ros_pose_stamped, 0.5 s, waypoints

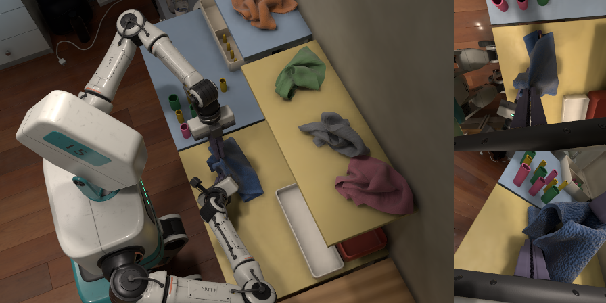R 383 110 28, 32 69 -65, 88 3 47, 2. L 382 111 172, -2 -21 -98, 100 7 -3, 4. Base. Camera 267 -600 1515, 9 46 -88, 93 -35 -9
right_pose: {position: {x: 0.3831, y: 0.1100, z: 0.0280}, orientation: {x: -0.564, y: -0.710, z: -0.409, w: 0.099}}
right_gripper: {position: 0.0025}
left_pose: {position: {x: 0.3817, y: 0.1110, z: 0.1716}, orientation: {x: 0.676, y: 0.729, z: -0.082, w: 0.064}}
left_gripper: {position: 0.0036}
base: {forward: 0.0000, left: 0.0000, turn_left: 0.000}

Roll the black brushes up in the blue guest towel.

right_pose: {position: {x: 0.3833, y: 0.1102, z: 0.0277}, orientation: {x: -0.564, y: -0.710, z: -0.409, w: 0.099}}
right_gripper: {position: 0.0063}
left_pose: {position: {x: 0.3816, y: 0.1111, z: 0.1716}, orientation: {x: 0.676, y: 0.729, z: -0.082, w: 0.063}}
left_gripper: {position: 0.0054}
base: {forward: 0.0002, left: 0.0000, turn_left: 0.000}
